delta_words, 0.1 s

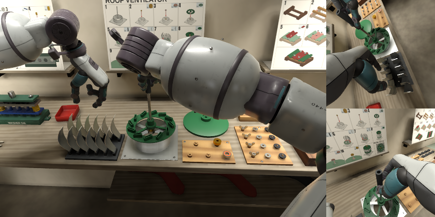R -59 327 647, -35 84 41, 75 -1 66, 4, tips 22 41 153, 24 75 154, 9 56 78. L -278 379 635, -45 89 3, -88 -43 -19, 25, tips 22 -27 153, 22 -90 155, 9 -54 92. Base. Camera 574, -2 55 84, 100 3 0

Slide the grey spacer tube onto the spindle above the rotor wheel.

R right 1 down 32 close 4t501512497i502488496m500500500 L right 0t500500500i500501499m500500500 B500500500
